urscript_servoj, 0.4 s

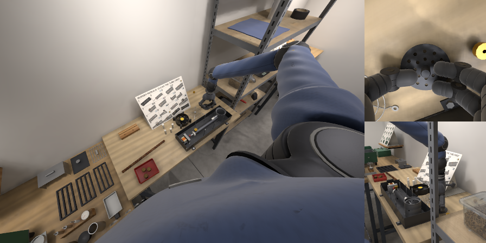R joints 81 55 -117 80 -55 0 -137, 744 -565 849, 0 0 -100, -29 -96 0, 20, tips 0 -22 158, 15 21 160, -15 21 160. Torso joints 922. Base. Head -24 55. Camera 124 -39 1726, 52 -23 -82, -41 -91 0
servoj([1.4165, 0.9661, -2.0486, 1.4010, -0.9603, 0.0034, -2.3899])
rq_move(221)
set_thumb([0.000, -0.022, 0.158])
set_index([0.015, 0.021, 0.160])
set_middle([-0.015, 0.021, 0.160])
set_torso([0.922])
set_base([0.000, 0.000, 0.0000])
set_head([-0.4173, 0.9567])

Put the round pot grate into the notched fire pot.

servoj([1.4116, 0.9650, -2.0486, 1.3975, -0.9554, 0.0026, -2.3912])
